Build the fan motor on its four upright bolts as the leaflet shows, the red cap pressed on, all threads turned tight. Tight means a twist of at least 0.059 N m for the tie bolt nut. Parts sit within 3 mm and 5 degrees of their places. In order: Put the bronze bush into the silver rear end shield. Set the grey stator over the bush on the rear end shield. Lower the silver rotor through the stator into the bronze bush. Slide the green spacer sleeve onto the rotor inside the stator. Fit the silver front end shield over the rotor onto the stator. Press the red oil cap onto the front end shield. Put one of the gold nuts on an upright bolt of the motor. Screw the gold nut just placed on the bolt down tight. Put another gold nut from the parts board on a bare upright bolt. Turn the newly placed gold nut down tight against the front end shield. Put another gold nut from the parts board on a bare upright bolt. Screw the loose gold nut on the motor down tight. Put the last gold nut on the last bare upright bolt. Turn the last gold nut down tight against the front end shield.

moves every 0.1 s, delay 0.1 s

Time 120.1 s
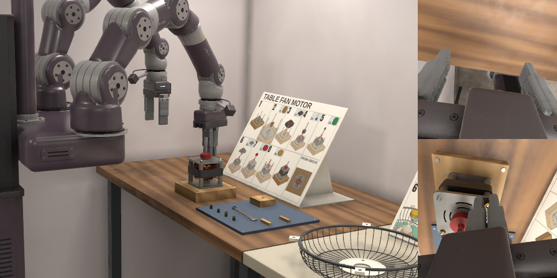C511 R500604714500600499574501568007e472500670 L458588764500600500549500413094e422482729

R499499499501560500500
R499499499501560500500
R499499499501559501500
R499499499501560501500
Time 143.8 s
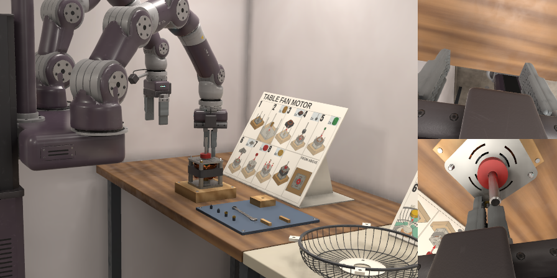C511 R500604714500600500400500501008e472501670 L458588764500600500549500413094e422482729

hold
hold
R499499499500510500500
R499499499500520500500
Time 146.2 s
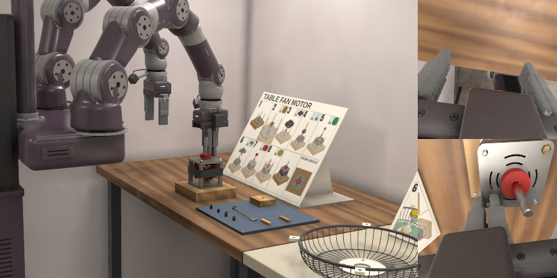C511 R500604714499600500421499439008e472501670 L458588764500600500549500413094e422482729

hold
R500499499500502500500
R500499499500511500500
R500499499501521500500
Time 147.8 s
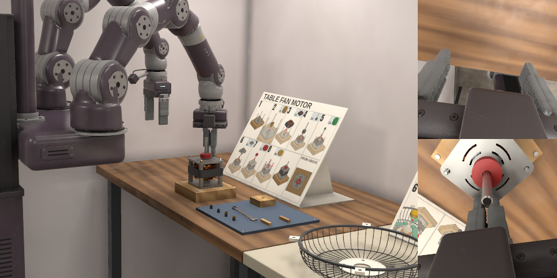C511 R500604714500600500401500512008e472501670 L458588764500600500549500413094e422482729

R499499499500509500500
R499499499500516500500
R499499499500512500500
hold
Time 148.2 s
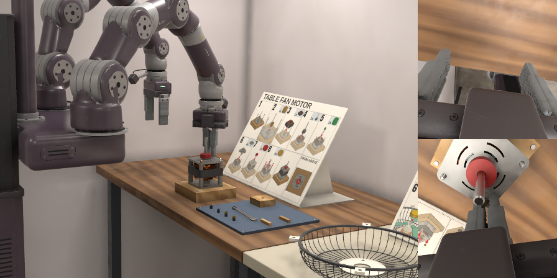C511 R500604714500600500403500526008e472501670 L458588764500600500549500413094e422482729

hold
R499499498500500500510
R499499498500500500505
R500499499500496500500
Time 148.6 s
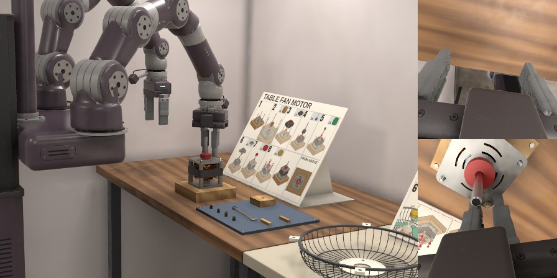C511 R500604714500600500404500527018e472501670 L458588764500600500549500413094e422482729

R500499499500475500500
R500500499500452500500
R499500499500442500500
R499499499500441500500
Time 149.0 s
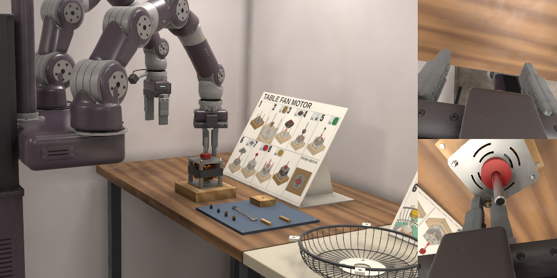C511 R500604714500600500400500490013e472501670 L458588764500600500549500413094e422482729

R500499498500441500500
R500499498500441500500
R500499499500440500500
R499499499500440500500
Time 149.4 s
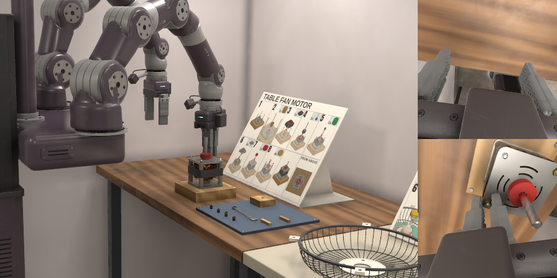C511 R500604714500600500444500417013e472501670 L458588764500600500549500413094e422482729

R499499499500440500500
R500499499500440500500
R500499499500440500500
R500499498500440500500
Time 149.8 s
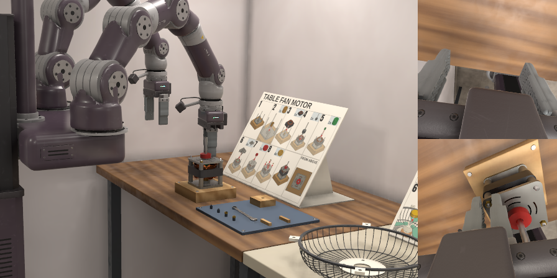C511 R500604714499600500541500409013e472501670 L458588764500600500549500413094e422482729

R499499498500440499500
R499499498500444499500
R500499499500465500500
R500499499500488500487
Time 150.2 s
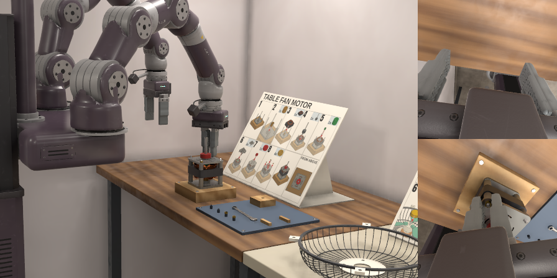C511 R500604714500600500595500469013e472501670 L458588764500600500549500413094e422482729

hold
hold
hold
R499499499500502500500
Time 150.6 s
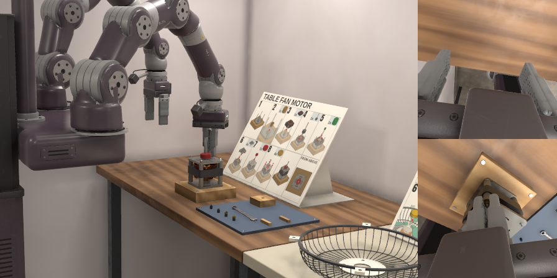C511 R500604714500600500596500473008e472501670 L458588764500600500549500413094e422482729

R499499499500511500500
R499499499500520500500
R499499499500525500500
R499499499500524500500
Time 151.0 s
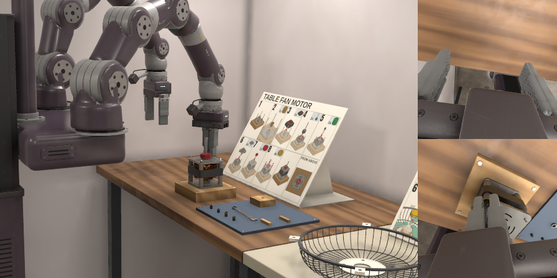C511 R500604714500600500591500458007e472501670 L458588764500600500549500413094e422482729

R499499499500514500500
hold
hold
R499499499500511500500
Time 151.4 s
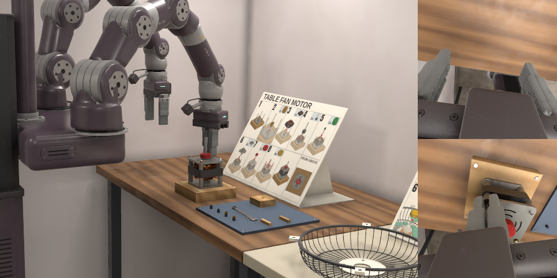C511 R500604714500600499579500439007e472501670 L458588764500600500549500413094e422482729

R499499499501522500500
R499499499501525500500
R499499499500523501500
R499499499500515501500
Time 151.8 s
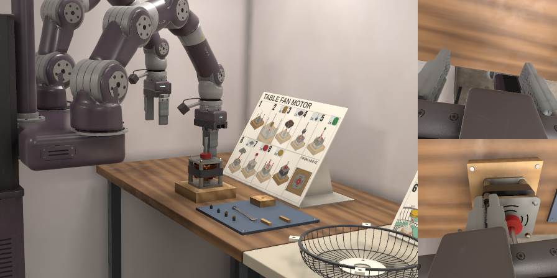C511 R500604714500600500558500419007e472501670 L458588764500600500549500413094e422482729

hold
R499499499500502500500
hold
hold
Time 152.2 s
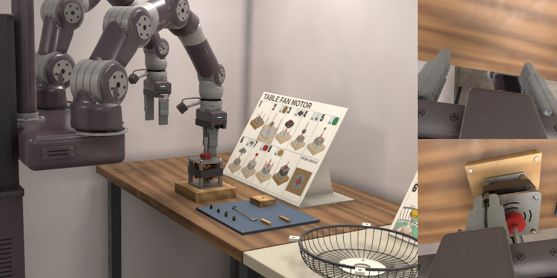C511 R500604714499600499551500414007e472501670 L458588764500600500549500413094e422482729

R499499499500500500510
R499499499500500500506
hold
hold
hold
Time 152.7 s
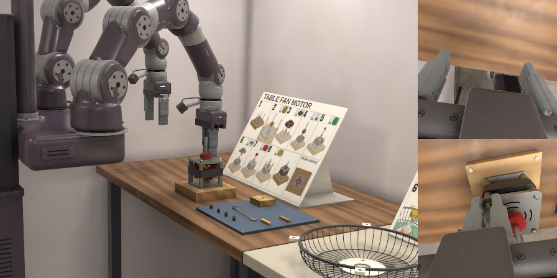C511 R500604714499600499551500414013e472501670 L458588764500600500549500413094e422482729

hold
R500488499e497497494 Le498505498
R501478498
R507480491
R515489483501500500505
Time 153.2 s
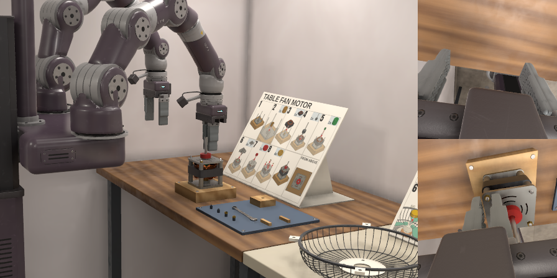C511 R501599713499600499551500414013e471499668 L458588764500600500549500413094e421483728

R523499471500501500500
R528505462
R527509456
R522511453
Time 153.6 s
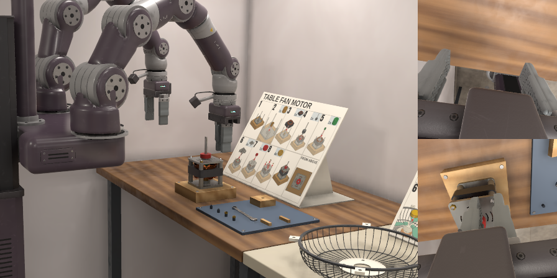C511 R511599700499600500550500413018e476496661 L458588764500600500549500413094e422483728

R516513451
R513514450
R507515449
R502516448
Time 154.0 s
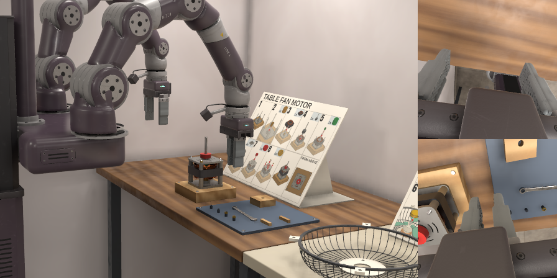C511 R518605680499600500550501413018e482495652 L458588764500600500549500413094e421483728

R497517449
R493517451
R488519452
R486520457499501499500
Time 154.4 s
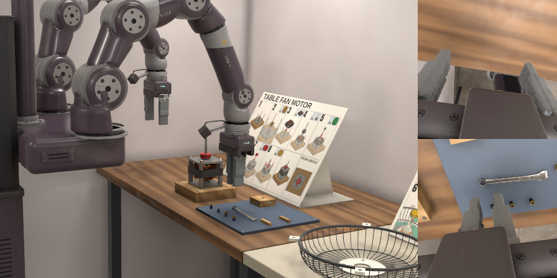C511 R516613658499600500550501413018e485495642 L458588764500600500549500413094e421483728

R487520467
R490517480
R494510490
R497503496
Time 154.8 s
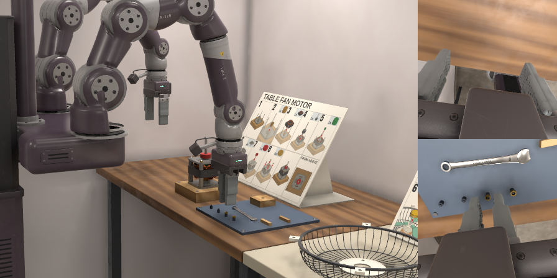C511 R511621646499600500549500413018e488498637 L458588764500600500549500413094e421483728

hold
hold
R499506501
R498512501500499500500
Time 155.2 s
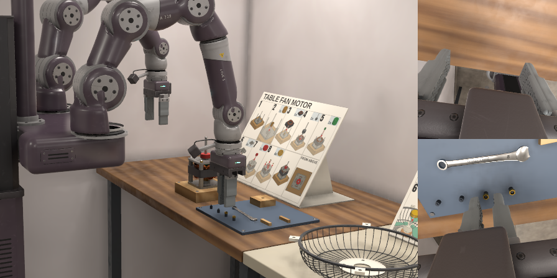C511 R511621646500600500549500413018e488498636 L458588764500600500549500413094e422483728

R498512501
R499508500
R499504499
R499501499
